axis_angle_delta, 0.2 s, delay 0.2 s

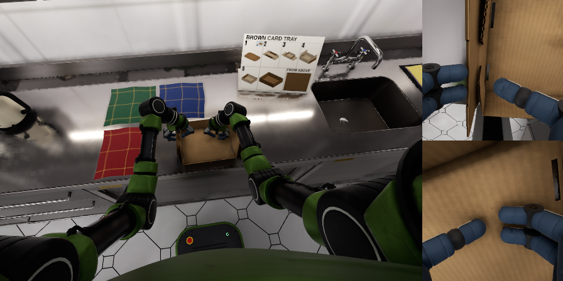R 589 -113 4, 0 0 -100, -24 -97 0, 12, tips 0 -15 130, 12 14 131, -12 14 130. L 553 62 107, 0 -1 -100, 0 -100 1, 24, tips 0 9 129, 12 -31 131, -12 -32 131. Base. Camera 96 -9 873, 48 -7 -88, -15 -99 0

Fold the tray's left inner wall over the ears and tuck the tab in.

right position: 0.0 -0.1 -0.6; rotation: -0.75 0.57 -0.33 0.5; gripper: 1.9; thumb: 0.0 -0.6 0.5; index: 0.0 0.0 0.0; middle: 0.0 0.0 0.0
left position: 0.1 0.4 0.0; rotation: 0.40 0.89 -0.22 0.1; gripper: 1.8; thumb: 0.0 -0.4 -0.2; index: 0.0 0.3 -0.1; middle: 0.0 0.3 -0.1
